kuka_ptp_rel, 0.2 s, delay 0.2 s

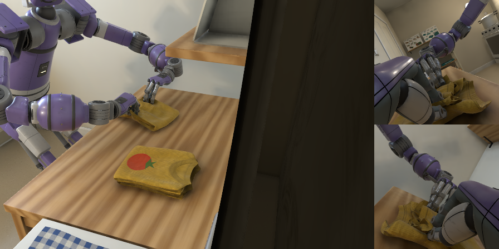R joints 89 48 -73 93 143 -46 -78, 489 -35 45, -7 60 -79, 13 79 59, 0, tips 15 40 125, 22 51 126, 8 52 126, -13 48 122. L joints 88 48 -68 82 145 -64 -84, 494 90 44, -14 -59 -79, -3 80 -59, 0, tips 16 -36 124, 22 -51 126, 9 -52 126, -12 -48 122. Torso joints 325. Base. Camera 1091 -941 592, -32 81 -49, 92 39 3

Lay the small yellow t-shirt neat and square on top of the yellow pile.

L: GRIP(0.3)
